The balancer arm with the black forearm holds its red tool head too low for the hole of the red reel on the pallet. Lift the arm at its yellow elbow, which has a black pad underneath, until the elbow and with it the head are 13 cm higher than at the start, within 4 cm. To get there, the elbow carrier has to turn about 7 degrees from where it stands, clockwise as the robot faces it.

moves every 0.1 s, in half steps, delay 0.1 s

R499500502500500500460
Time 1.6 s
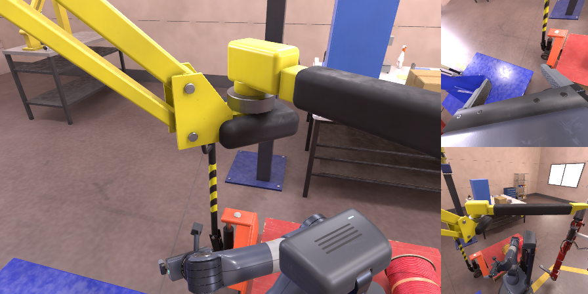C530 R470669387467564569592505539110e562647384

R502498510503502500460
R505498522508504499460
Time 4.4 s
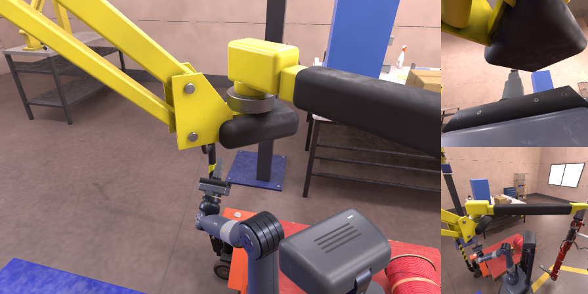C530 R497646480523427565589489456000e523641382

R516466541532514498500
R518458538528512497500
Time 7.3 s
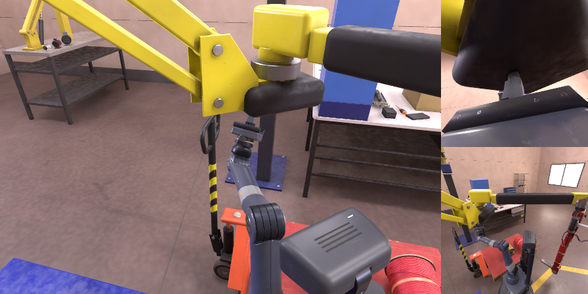C530 R531600504530416546584499445000e527644394

R516466500
R511472499
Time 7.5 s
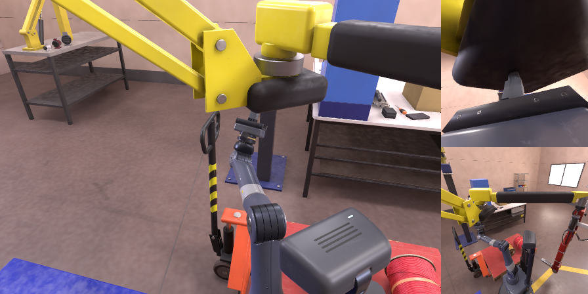C530 R532598504530417546584500445000e528644394

R507478498
hold
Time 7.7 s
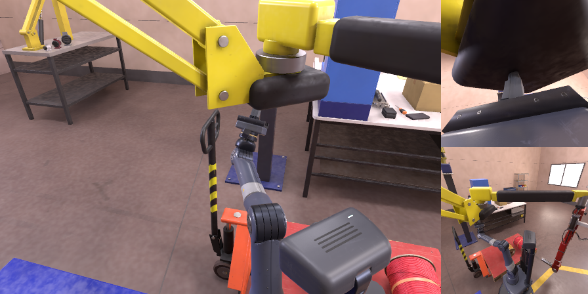C530 R534596505530417546584500445000e528644394

hold
hold
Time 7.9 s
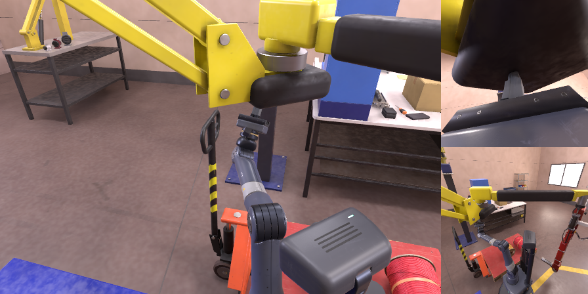C530 R534595505530417546584500445000e528644395

R496506489
R494522482501500498540
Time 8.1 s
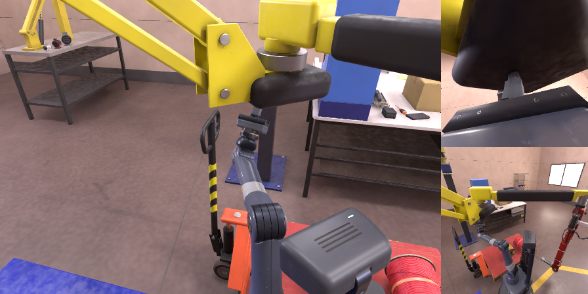C530 R534595505530417546584500445000e528644395

R490546474501500498540
R489562466503500500540
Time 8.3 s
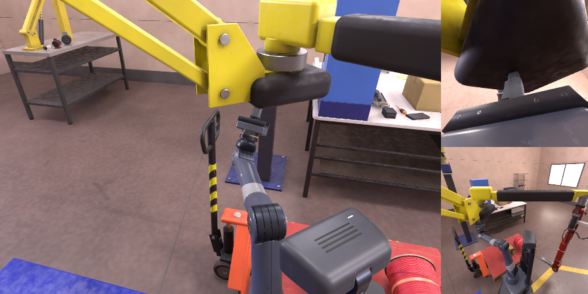C530 R534597503530416546584500445002e528644393

R487568456504500498540
R484566446504500498540
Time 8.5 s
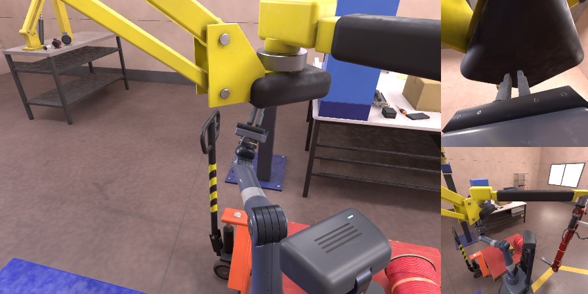C530 R532603500530416545584500445020e528643391

R481560438503500497540
R480552432501502498540
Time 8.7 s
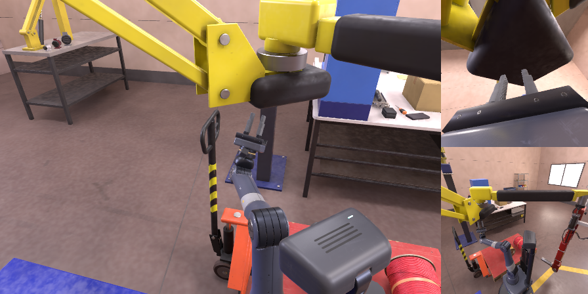C530 R531611494529415544584500446038e528642388

R483544432503502500540
R482538436503500500540
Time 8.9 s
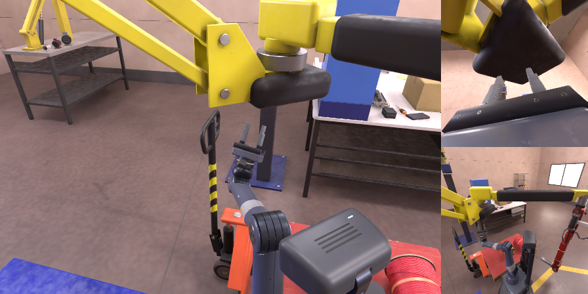C530 R528618485528415544584500445060e529641381

R485528449503500500540
R489516466503500500536
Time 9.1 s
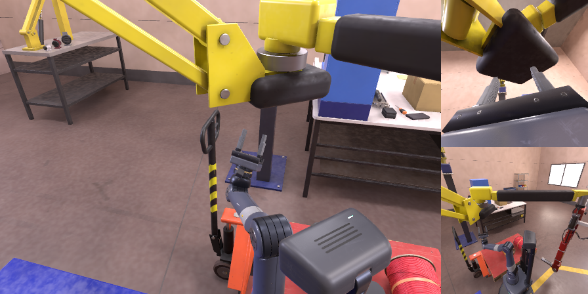C530 R527621480528414543584500445074e529641379

R495506483
hold
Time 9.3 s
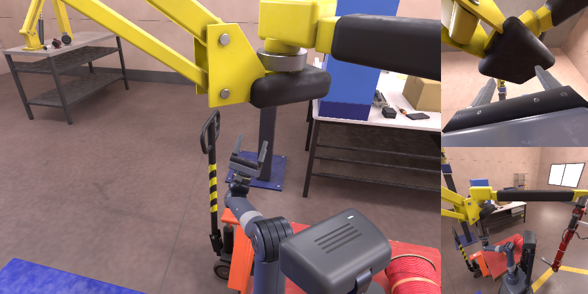C530 R525623476528414542584500445092e529640377

hold
hold
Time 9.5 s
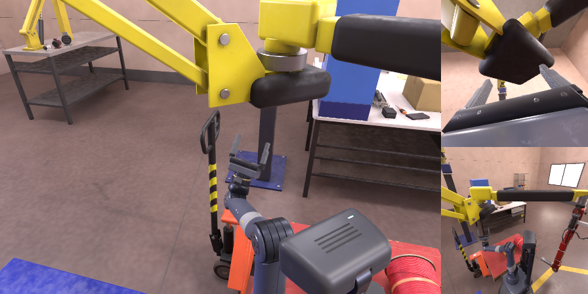C530 R525623475528414542584500445110e529640376

hold
hold
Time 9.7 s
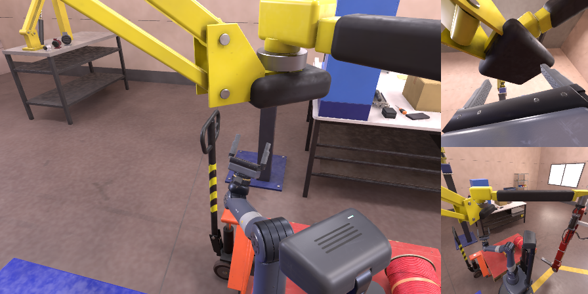C530 R525623475528414542584500445110e529640377

hold
hold
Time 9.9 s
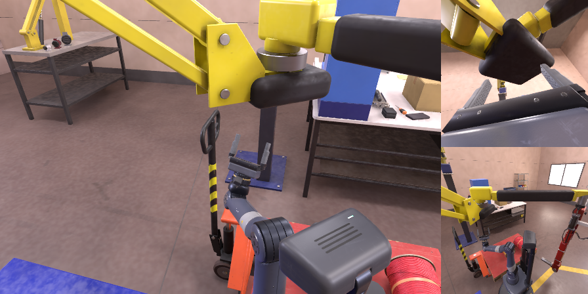C530 R525623475528414542584500445110e529640377

hold
hold
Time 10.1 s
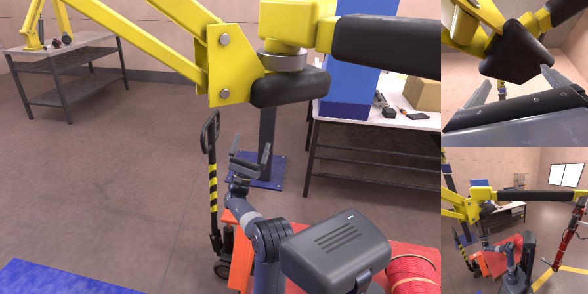C530 R525623475528414542584500445110e529640377

hold
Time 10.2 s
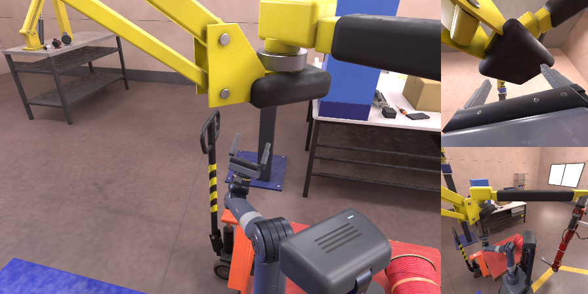C530 R525623475528414542584500445110e529640377

hold
hold
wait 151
done
